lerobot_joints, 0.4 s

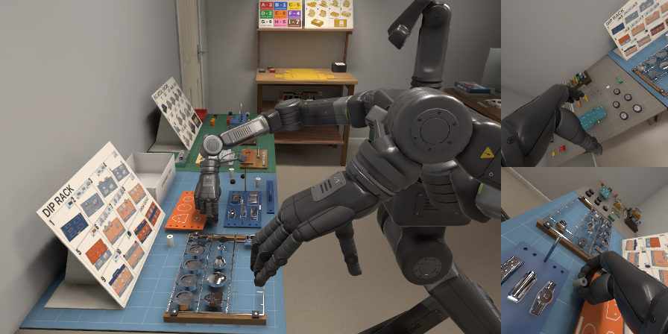R joints 74 41 -87 71 115 -61 -72, 516 -180 32, 0 0 -100, 0 100 0, 13, tips 15 33 125, 23 62 125, 6 61 125, -10 40 66, -22 39 59. L joints 64 113 -34 116 106 -74 12, 305 473 370, 0 0 -100, -100 0 0, 96, tips 15 12 123, 21 -106 124, 4 -106 125, -13 -107 122, -28 -104 102. Torso joints 300. Base. Camera 365 869 687, 3 -91 -42, -100 -3 0
{"right_j1.pos": 73.5, "right_j2.pos": 40.6, "right_j3.pos": -86.8, "right_j4.pos": 71.0, "right_j5.pos": 115.5, "right_j6.pos": -61.1, "right_j7.pos": -72.2, "right_grip.pos": 14, "right_thumb_x.pos": 15.1, "right_thumb_y.pos": 33.1, "right_thumb_z.pos": 124.6, "right_index_x.pos": 23.4, "right_index_y.pos": 61.7, "right_index_z.pos": 125.3, "right_middle_x.pos": 6.4, "right_middle_y.pos": 60.7, "right_middle_z.pos": 125.2, "right_ring_x.pos": -10.1, "right_ring_y.pos": 40.4, "right_ring_z.pos": 66.1, "right_little_x.pos": -21.6, "right_little_y.pos": 38.7, "right_little_z.pos": 59.3, "left_j1.pos": 64.0, "left_j2.pos": 113.3, "left_j3.pos": -34.4, "left_j4.pos": 115.8, "left_j5.pos": 106.3, "left_j6.pos": -74.4, "left_j7.pos": 11.9, "left_grip.pos": 100, "left_thumb_x.pos": 15.0, "left_thumb_y.pos": 12.0, "left_thumb_z.pos": 123.1, "left_index_x.pos": 21.1, "left_index_y.pos": -105.6, "left_index_z.pos": 124.2, "left_middle_x.pos": 4.0, "left_middle_y.pos": -106.2, "left_middle_z.pos": 125.3, "left_ring_x.pos": -12.6, "left_ring_y.pos": -106.9, "left_ring_z.pos": 121.5, "left_little_x.pos": -28.2, "left_little_y.pos": -104.4, "left_little_z.pos": 102.2, "t1.pos": 300.2, "forward.pos": 0.0, "left.pos": 0.0, "turn_left.pos": 0.0}

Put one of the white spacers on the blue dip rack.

{"right_j1.pos": 73.5, "right_j2.pos": 40.6, "right_j3.pos": -86.8, "right_j4.pos": 71.1, "right_j5.pos": 115.5, "right_j6.pos": -61.1, "right_j7.pos": -72.2, "right_grip.pos": 0, "right_thumb_x.pos": 15.4, "right_thumb_y.pos": 40.8, "right_thumb_z.pos": 122.5, "right_index_x.pos": 23.1, "right_index_y.pos": 58.1, "right_index_z.pos": 124.6, "right_middle_x.pos": 6.0, "right_middle_y.pos": 57.1, "right_middle_z.pos": 124.6, "right_ring_x.pos": -10.1, "right_ring_y.pos": 40.7, "right_ring_z.pos": 65.8, "right_little_x.pos": -21.4, "right_little_y.pos": 38.6, "right_little_z.pos": 59.3, "left_j1.pos": 64.0, "left_j2.pos": 113.3, "left_j3.pos": -34.4, "left_j4.pos": 115.8, "left_j5.pos": 106.3, "left_j6.pos": -74.4, "left_j7.pos": 11.9, "left_grip.pos": 100, "left_thumb_x.pos": 15.0, "left_thumb_y.pos": 12.0, "left_thumb_z.pos": 123.1, "left_index_x.pos": 21.1, "left_index_y.pos": -105.6, "left_index_z.pos": 124.2, "left_middle_x.pos": 4.0, "left_middle_y.pos": -106.2, "left_middle_z.pos": 125.3, "left_ring_x.pos": -12.6, "left_ring_y.pos": -106.9, "left_ring_z.pos": 121.5, "left_little_x.pos": -28.2, "left_little_y.pos": -104.4, "left_little_z.pos": 102.2, "t1.pos": 300.2, "forward.pos": 0.0, "left.pos": -0.1, "turn_left.pos": 0.0}
